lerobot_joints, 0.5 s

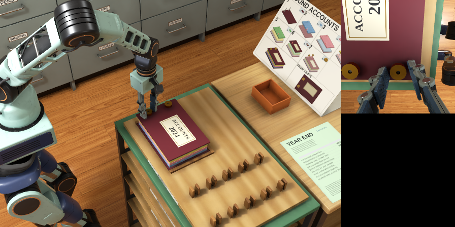R joints 54 42 52 120 129 -43 106, 433 -84 101, 0 0 -100, -97 -26 0, 36. Torso joints 396. Base. Camera -63 -1075 1285, 34 58 -74, 86 -51 0
{"j1.pos": 54.2, "j2.pos": 42.3, "j3.pos": 52.0, "j4.pos": 120.4, "j5.pos": 129.0, "j6.pos": -43.1, "j7.pos": 106.4, "grip.pos": 26, "t1.pos": 395.8, "forward.pos": 0.0, "left.pos": 0.0, "turn_left.pos": 0.0}

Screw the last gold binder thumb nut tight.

{"j1.pos": 61.1, "j2.pos": 50.7, "j3.pos": 62.7, "j4.pos": 120.1, "j5.pos": 118.5, "j6.pos": -51.8, "j7.pos": 51.3, "grip.pos": 26, "t1.pos": 396.3, "forward.pos": -0.1, "left.pos": 0.0, "turn_left.pos": 0.0}
